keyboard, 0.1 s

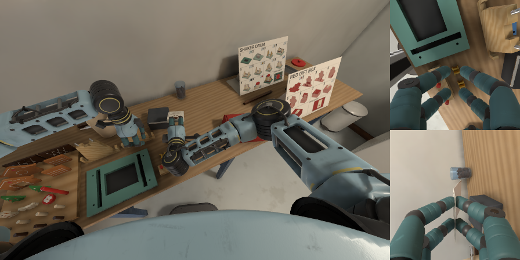R -77 454 353, -8 27 96, 2 96 -27, 0, tips 18 -6 130, 19 6 130, -19 5 130, -19 -6 130. L -227 455 258, 0 100 0, -9 0 100, 12, tips 19 14 131, 19 -14 131, -19 -13 131, -19 13 131. Base. Head -5 56. Camera 651, 0 83 56, 100 0 0

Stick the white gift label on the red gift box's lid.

L> x1 B 0 -28 0.0
